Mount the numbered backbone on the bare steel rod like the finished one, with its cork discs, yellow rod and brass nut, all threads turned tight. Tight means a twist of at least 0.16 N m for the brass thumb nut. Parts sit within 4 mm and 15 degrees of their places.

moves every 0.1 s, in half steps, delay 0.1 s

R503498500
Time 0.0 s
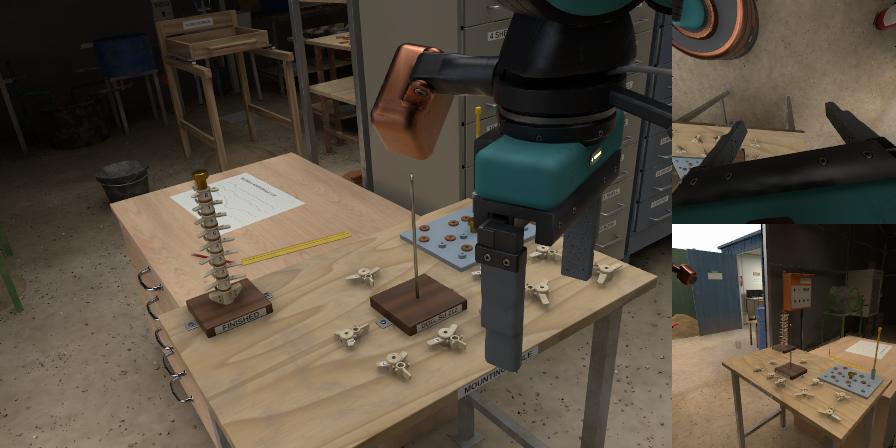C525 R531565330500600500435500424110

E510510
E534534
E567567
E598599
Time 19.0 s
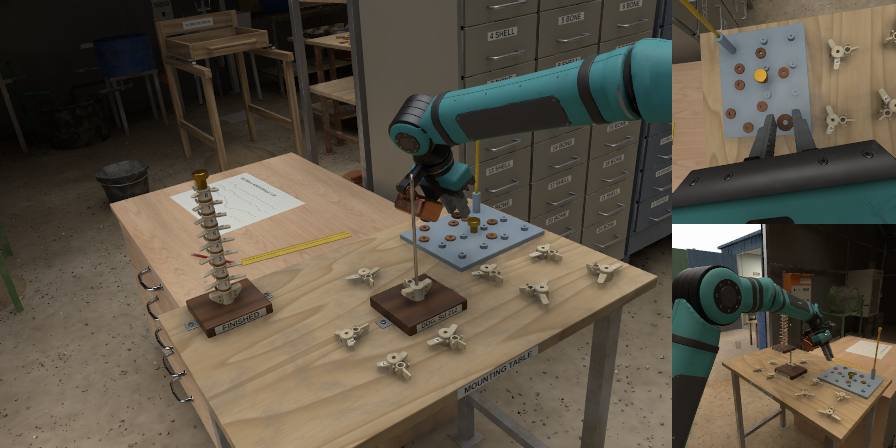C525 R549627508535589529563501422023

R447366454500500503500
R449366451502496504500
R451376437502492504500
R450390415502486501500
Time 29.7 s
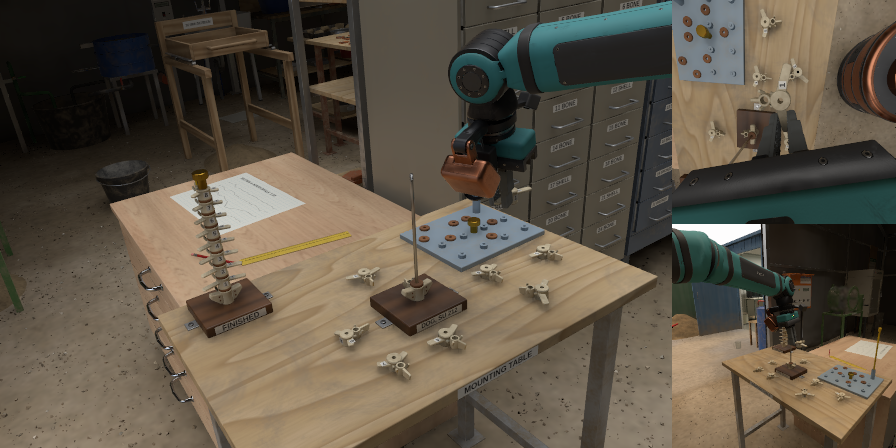C525 R556603460515597517575500434011

R361432505500506500500
R369442512501506501500
R382452515
R411468514501504501500
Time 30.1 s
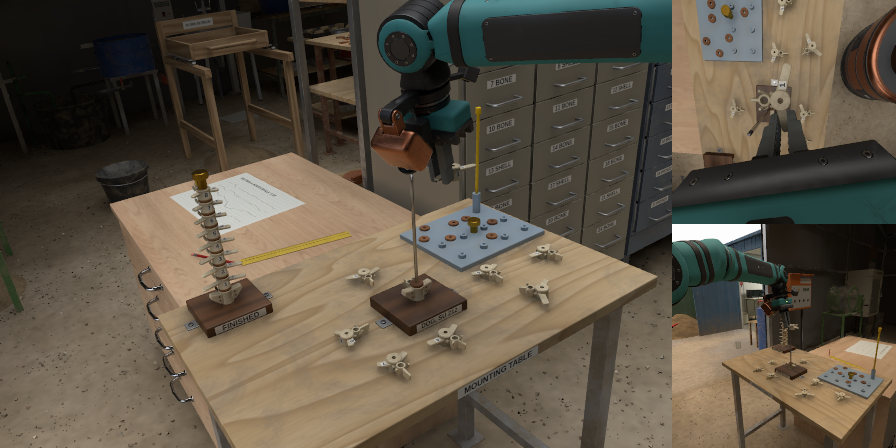C525 R532590460516597516572499431011

R438482511
R467492507
hold
hold
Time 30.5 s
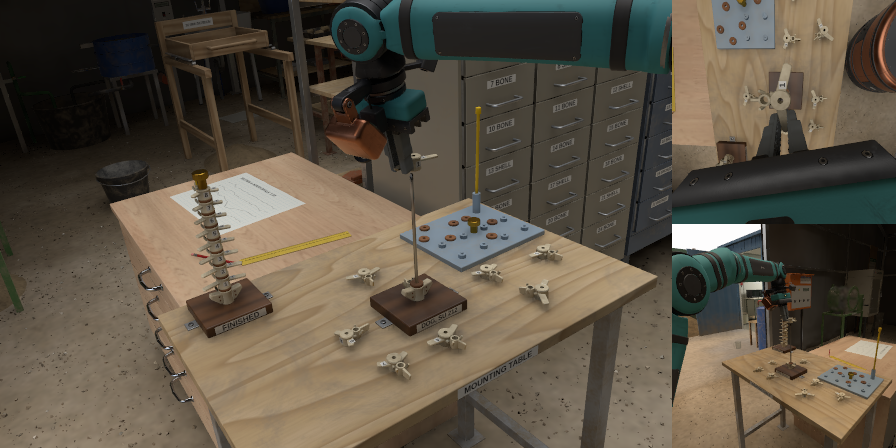C525 R519586462516597516571500429011

R501498501
hold
hold
hold
hold
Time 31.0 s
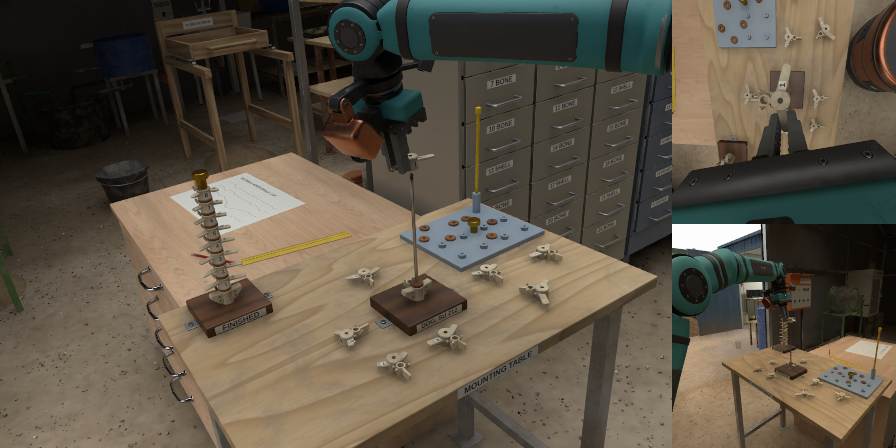C525 R518586463516597516571500429011

R504496501
hold
hold
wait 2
R501502499503500497500
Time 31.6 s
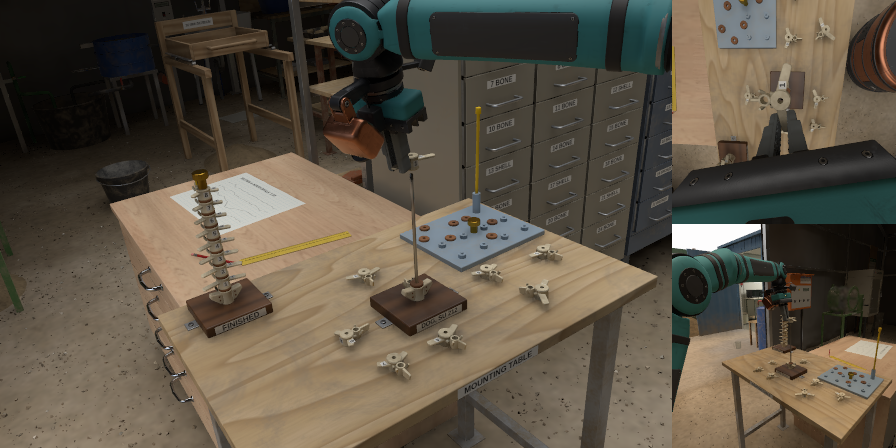C525 R519586463516597516571500429011

R501506499504500496500
R500512497504500496500
R501512499
R500512497
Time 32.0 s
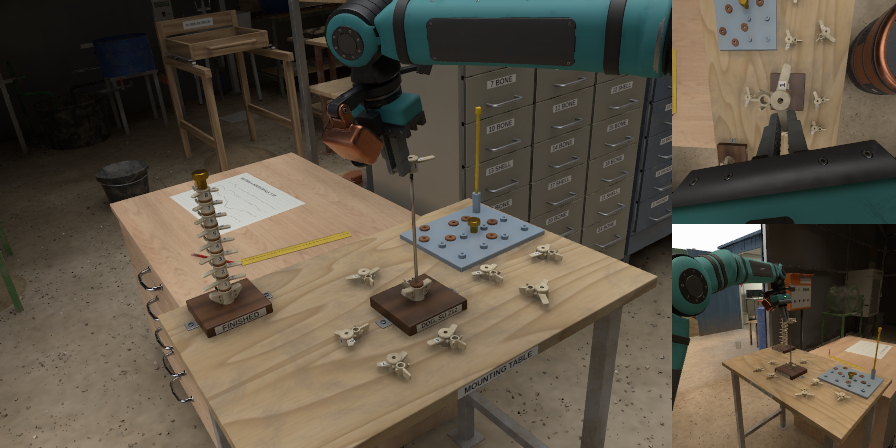C525 R518588463518597518571500429011

R500510497
R500506497
hold
hold
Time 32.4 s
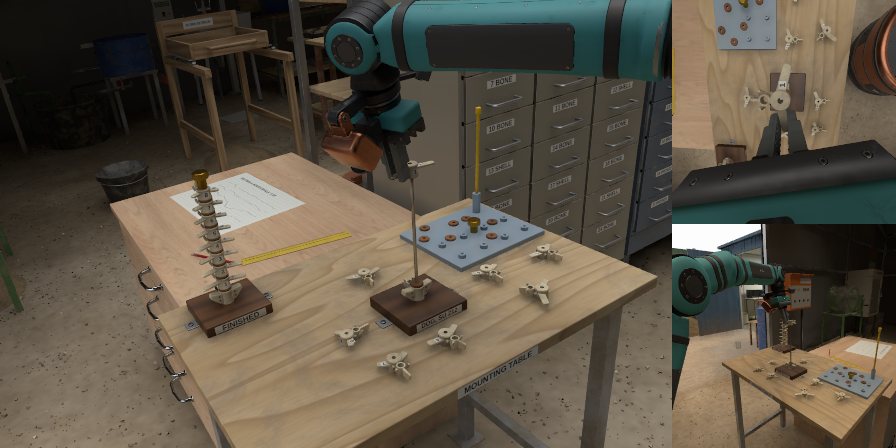C525 R518590463518597519571500429011

hold
R501514499
R501534499
R501566499499500501500
R501592499
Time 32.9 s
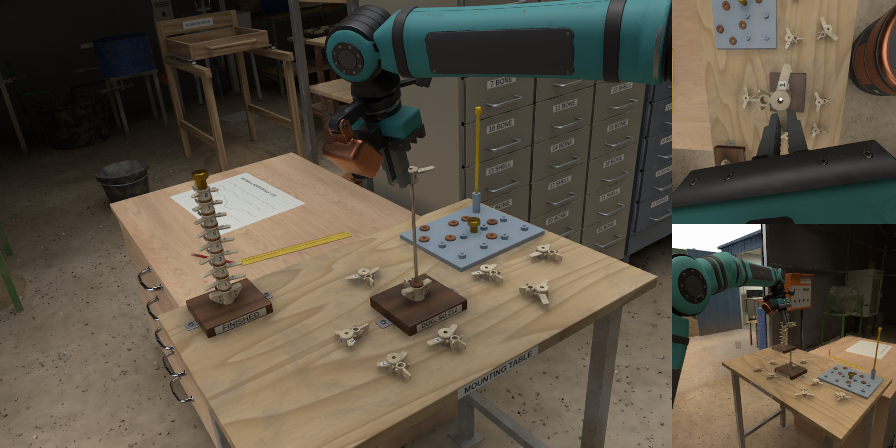C525 R518595463518597519571500430011

R501616499497500503500
R501628499497500503500
R501632499
R503630497497500503500
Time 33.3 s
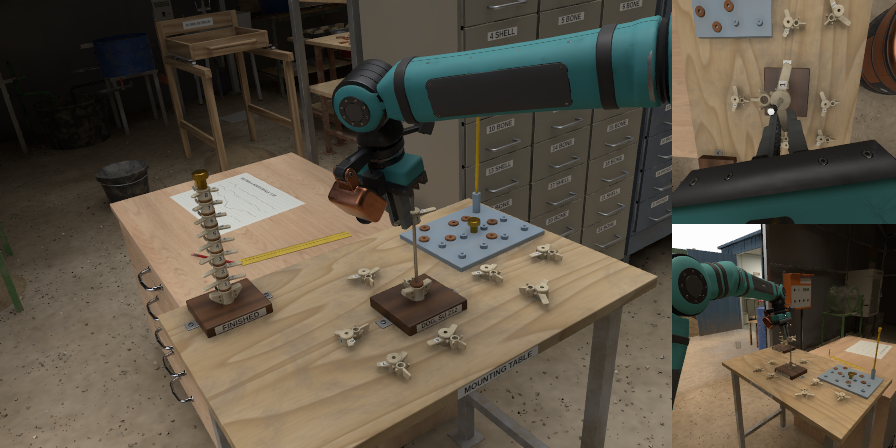C525 R518614463517597517571500430011

R503622497
R504608499497500503500
R503582500
R503554500
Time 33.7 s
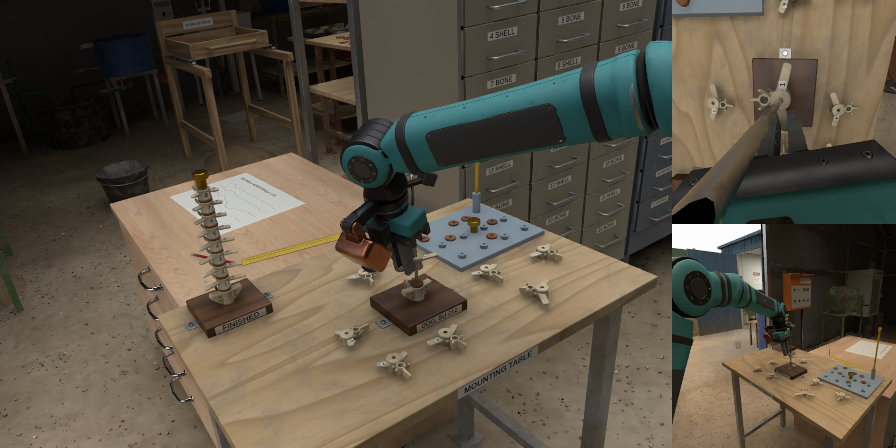C525 R518635463516597516571500430011

R501528499
hold
hold
hold
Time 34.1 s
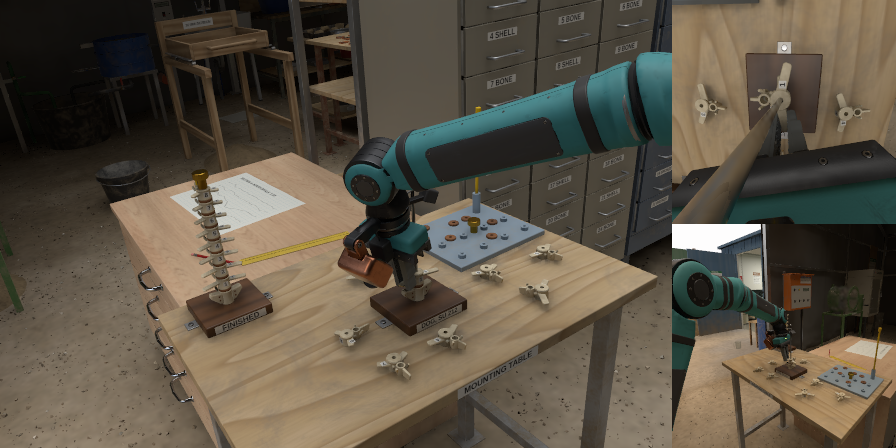C525 R518640462516597516571500430011

R503496500500500500515
hold
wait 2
R500494500
R500472500
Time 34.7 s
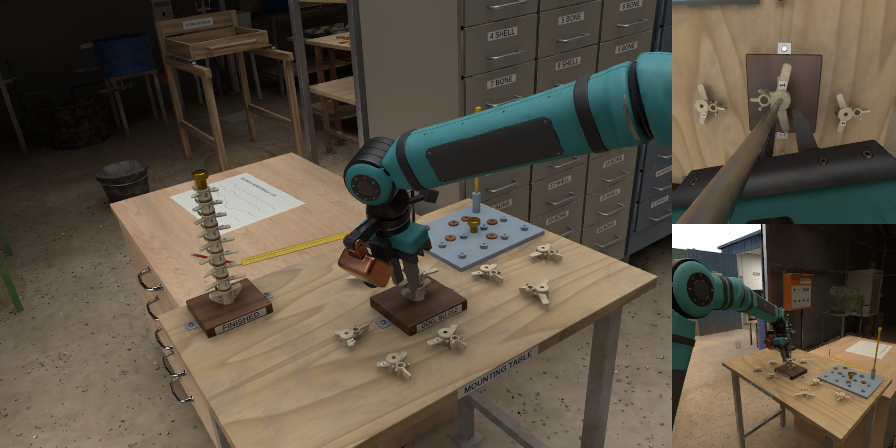C525 R519640463516597516571500430026

R501442499
R501404499
R501378499
R503364500
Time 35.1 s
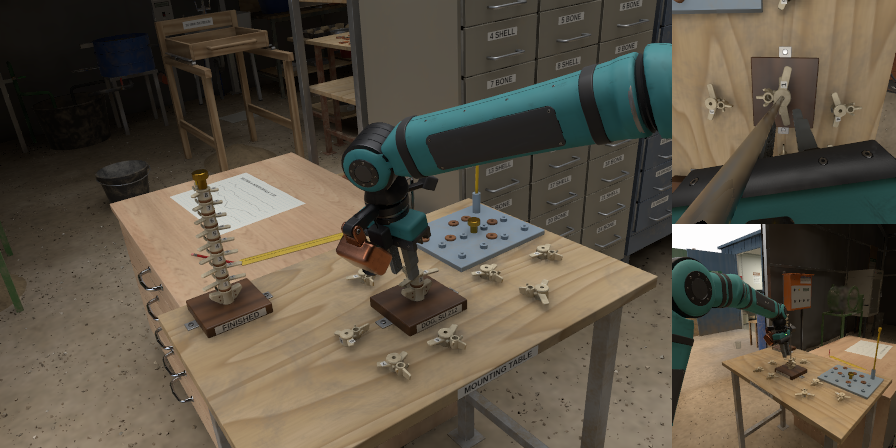C525 R518632463516597516571500430026

R500360500500500500509
R494368500
R484380501501500499500
R460398514503500497500
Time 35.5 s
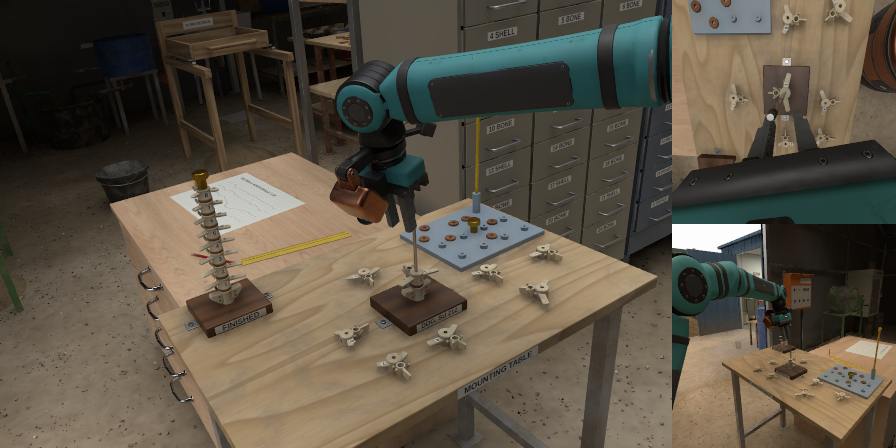C525 R518609463516597516571500430026

R440416531506498494500
R439450560509494492500
R454486587510492490500
R482528609510490490500
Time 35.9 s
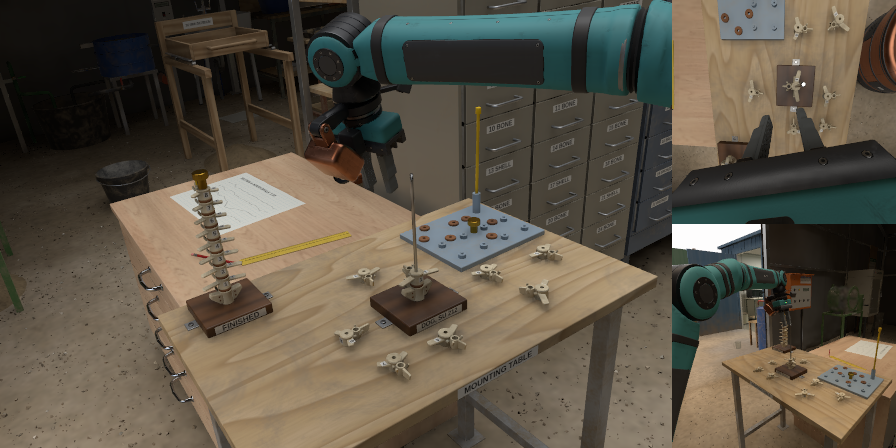C525 R509594467518597519572500431035

R509560621510488490500
R534582620512486492500
R552590614510488494500
R561592606510488494500
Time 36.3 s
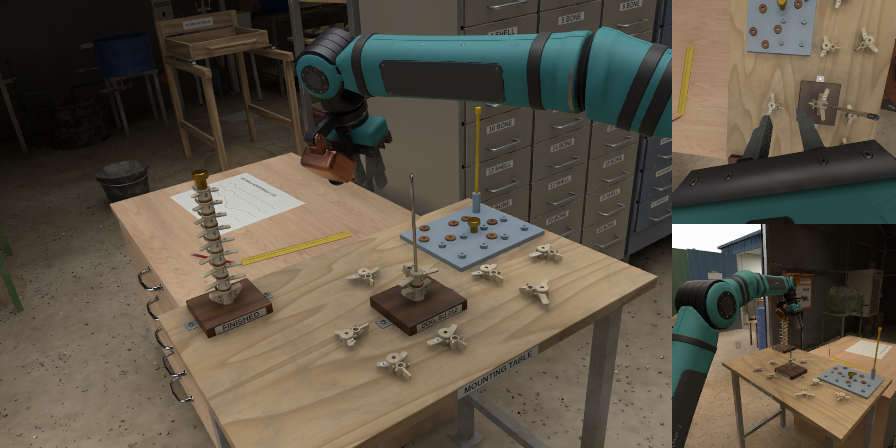C525 R510604489522594526577500436035

R566596601508488494500
R567598598508488494500
R570600595508488494500
R568602594509488496500
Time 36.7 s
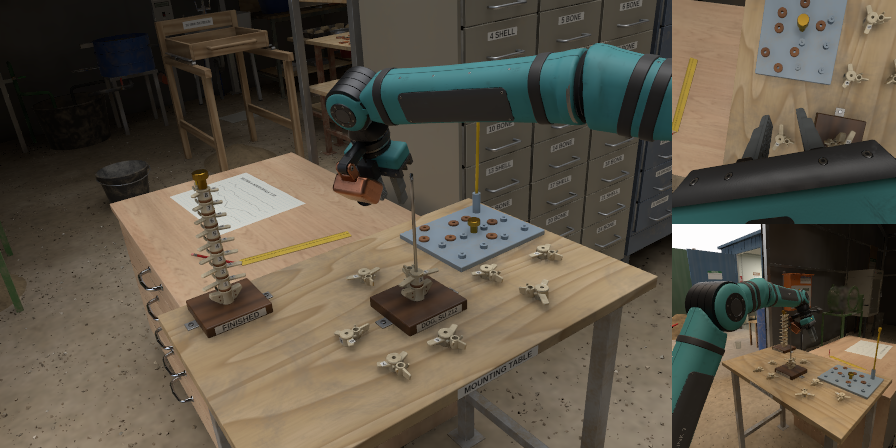C525 R519618505524592531581499441035

R566602590509488496500
R559598581508490497500
R551588567507492496500
R536568546505494497500
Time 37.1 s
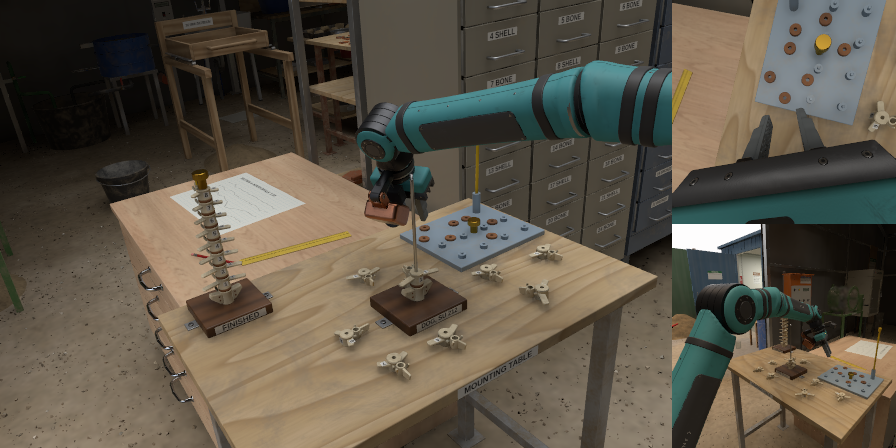C525 R532639522524590538585500447035

R523546530
R513524513
hold
hold
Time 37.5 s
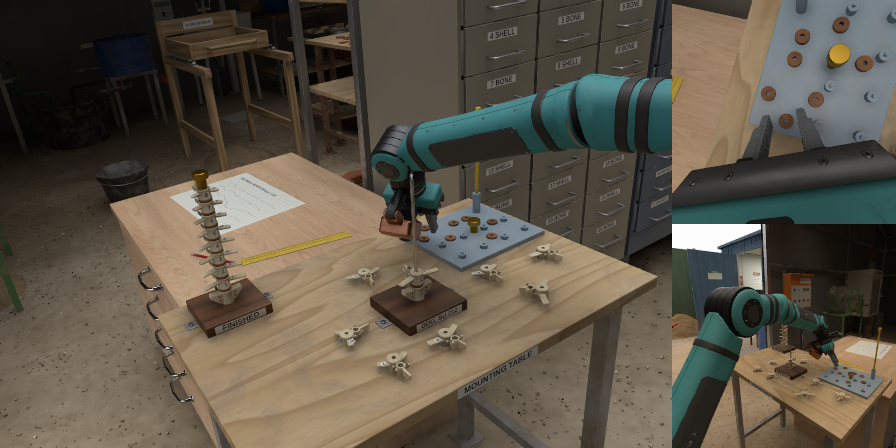C525 R535647527524589540586500449035

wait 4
R498498497
hold
hold
hold
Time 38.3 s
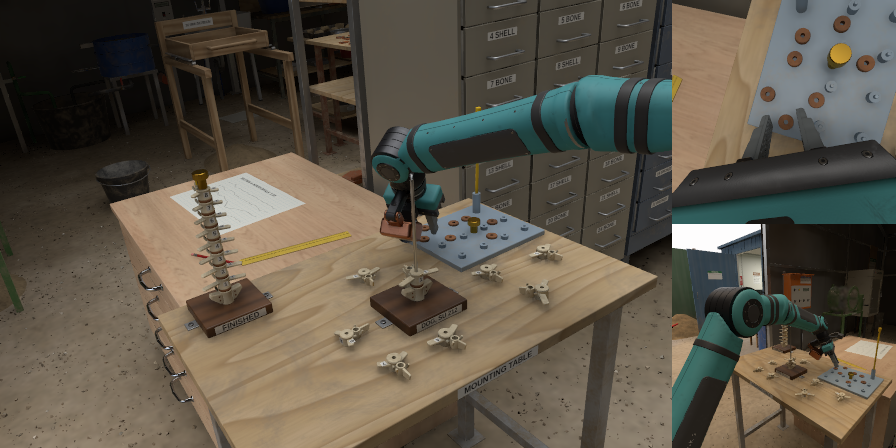C525 R535647527524589540586500449035

hold
R501506497
R501516497
R501520497
R502518499
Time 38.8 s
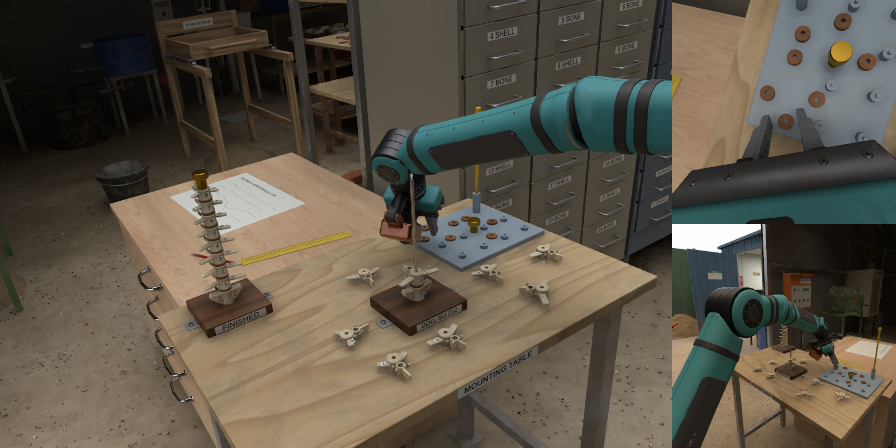C525 R535648527524589540586500449035

R502510499
R502504499502500499497
hold
hold
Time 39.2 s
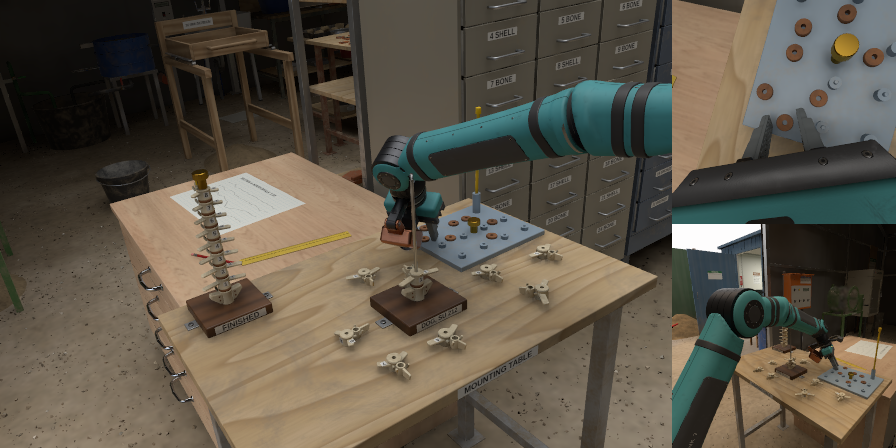C525 R535651527524588540586500449035

R501496497500500500497
hold
R501496497501500502497
hold
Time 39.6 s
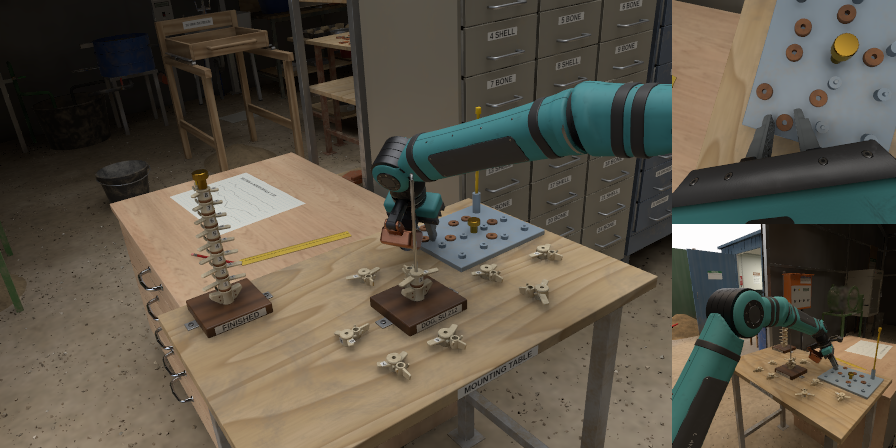C525 R535651527524588540586500449029

R502496499500500500497
hold
R500498500500500500497
hold
